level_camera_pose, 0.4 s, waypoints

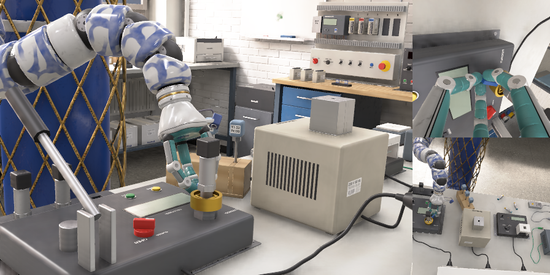R -5 283 843, 29 87 -39, 19 -45 -87, 3, tips 0 -7 145, 11 5 146, -8 4 146. Camera 375, 1 23 97, 100 -3 0
R499571461529587461519455413003t500500500i500500500m500500500

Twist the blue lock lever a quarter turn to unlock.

R493571458535587466550452428000t500507496i486494492m515496491
